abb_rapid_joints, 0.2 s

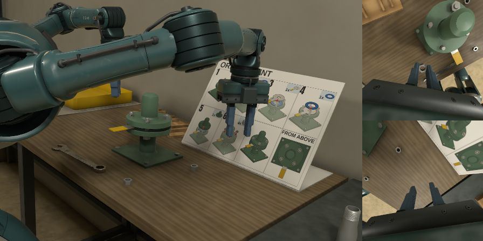R joints 112 27 -111 75 -69 86 -36, 548 -162 146, 1 0 -100, 98 -19 1, 34. L joints 116 55 -95 130 -71 90 48, 338 179 169, 7 -4 -100, -44 -90 0, 18. Torso joints 292. Base. Camera 53 -894 412, 41 87 -28, 91 -40 8
T_ROB_R: MoveAbsJ [112.2,27.2,-110.5,75.0,-68.8,85.8,-35.6], vmax, fine, tool0;
T_ROB_R: g_MoveTo 34.2;
T_ROB_L: MoveAbsJ [116.4,54.9,-95.1,129.5,-71.3,89.7,48.3], vmax, fine, tool0;
T_ROB_L: g_MoveTo 18.1;
Set_torso [291.9];
Set_base [0.0,0.0,0.0];

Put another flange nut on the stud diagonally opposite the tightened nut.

T_ROB_R: MoveAbsJ [112.1,27.2,-110.5,75.0,-68.8,85.8,-35.6], vmax, fine, tool0;
T_ROB_L: MoveAbsJ [117.6,45.4,-96.1,124.3,-70.7,87.1,58.6], vmax, fine, tool0;
T_ROB_L: g_MoveTo 12.0;
Set_base [-0.1,0.0,0.0];
